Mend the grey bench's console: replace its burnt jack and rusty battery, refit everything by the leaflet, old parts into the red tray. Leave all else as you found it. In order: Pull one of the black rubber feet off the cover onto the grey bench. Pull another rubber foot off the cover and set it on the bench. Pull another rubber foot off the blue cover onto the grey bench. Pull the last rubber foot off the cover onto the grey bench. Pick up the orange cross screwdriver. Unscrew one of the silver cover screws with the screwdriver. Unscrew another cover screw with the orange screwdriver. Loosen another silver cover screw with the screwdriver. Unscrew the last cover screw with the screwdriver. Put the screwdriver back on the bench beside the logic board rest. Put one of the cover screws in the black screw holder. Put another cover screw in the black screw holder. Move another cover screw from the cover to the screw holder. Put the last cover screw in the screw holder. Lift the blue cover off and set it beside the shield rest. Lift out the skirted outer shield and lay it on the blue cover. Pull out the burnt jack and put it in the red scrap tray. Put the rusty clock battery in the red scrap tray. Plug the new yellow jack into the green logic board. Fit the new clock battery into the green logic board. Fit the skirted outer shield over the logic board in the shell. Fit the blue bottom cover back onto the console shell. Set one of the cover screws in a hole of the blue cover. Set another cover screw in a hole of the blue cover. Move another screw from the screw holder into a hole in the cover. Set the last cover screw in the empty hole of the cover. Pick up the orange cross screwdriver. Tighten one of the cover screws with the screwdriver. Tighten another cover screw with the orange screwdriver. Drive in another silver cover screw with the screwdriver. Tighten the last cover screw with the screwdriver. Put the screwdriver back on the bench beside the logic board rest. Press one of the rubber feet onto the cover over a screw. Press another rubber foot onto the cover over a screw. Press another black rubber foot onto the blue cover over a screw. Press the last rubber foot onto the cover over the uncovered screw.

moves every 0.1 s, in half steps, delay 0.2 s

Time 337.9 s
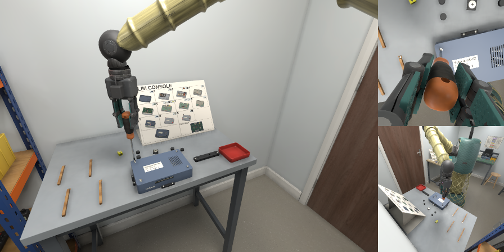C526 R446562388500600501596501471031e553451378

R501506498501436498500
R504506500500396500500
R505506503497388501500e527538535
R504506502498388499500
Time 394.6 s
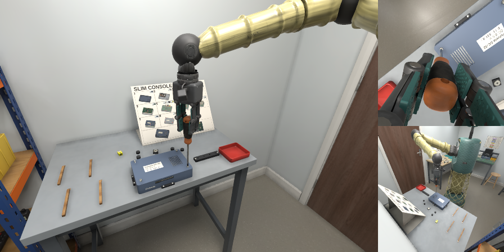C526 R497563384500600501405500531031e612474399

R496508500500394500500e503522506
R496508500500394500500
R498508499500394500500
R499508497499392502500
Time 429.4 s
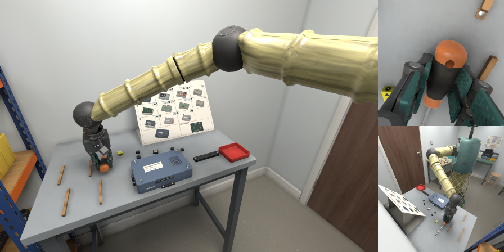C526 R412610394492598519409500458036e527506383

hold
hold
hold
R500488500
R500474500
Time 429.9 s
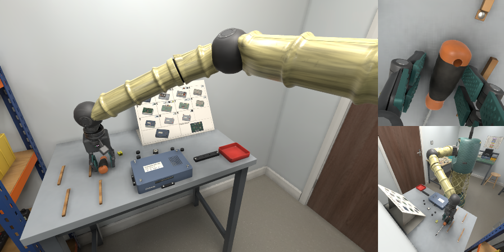C526 R412610394492598518409500458050e527507383

R498460499
R501452498500504500500
R503450499498524499500
R507454499498550499500
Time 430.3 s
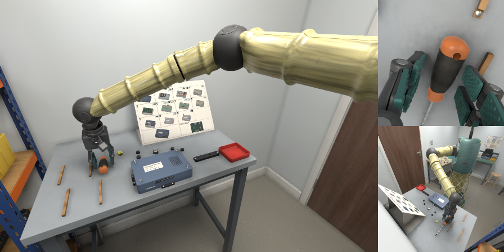C526 R412604394492598518409500459050e528502383

R515464497498576499500
R528478494496594500466
R540484494496602500500
R551486493495602502500
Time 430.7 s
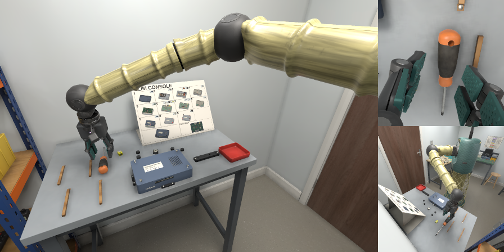C526 R415596393500598518400500501050e527497382

R560488489496602503500
R570490487496602503500
R577490487496604503500
R583494485498604504500
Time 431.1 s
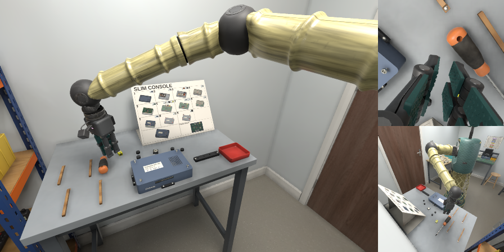C526 R426593392509599510428499570016e534492385

R585494484498602504500
R586496482497600505500
R588496483500598504500
R591498483500598504500
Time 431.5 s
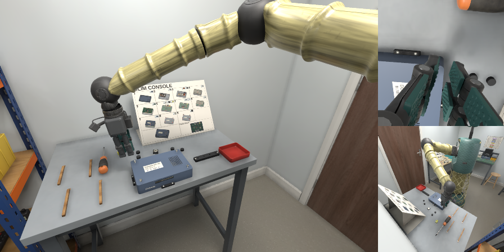C526 R444592389510599501496499600016e550485392

R591500483503598504500
R590502484503600504500
R584500486503598504500
R580502486502596501500
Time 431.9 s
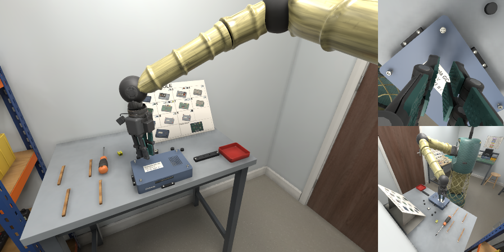C526 R463592385505600497564499577016e568477396

R574504485502594501500e560472502
R567506488504594500500e552474500
R562506490504594500500e540470494
R555508491504594497500e524466490
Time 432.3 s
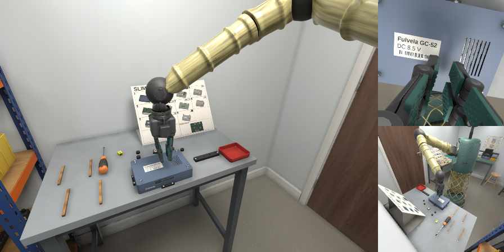C526 R480593382500600497599501516016e581470396

R549510490504588497500e495444475
R540516492504568497500e484446475
R533520493503544499500e491474486
R521514495501522498500
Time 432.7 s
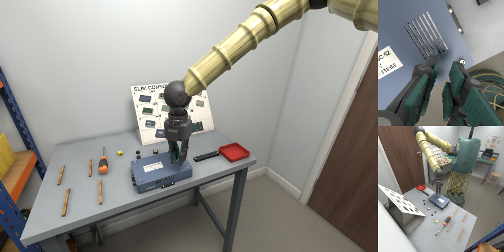C526 R491595381499600500588501452016e583460392

hold
hold
hold
R498500499
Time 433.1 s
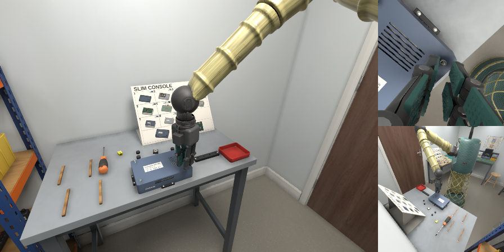C526 R495598380500600500580500440016e583459392

hold
hold
R500500500
R500500500
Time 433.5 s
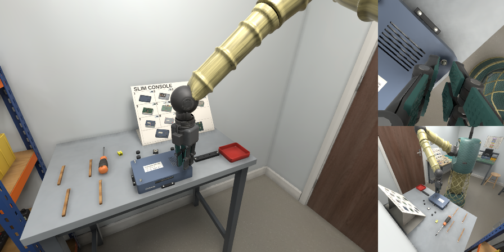C526 R495598380500600500580500440016e583459392

hold
hold
R498502499
R497510496
R497520494
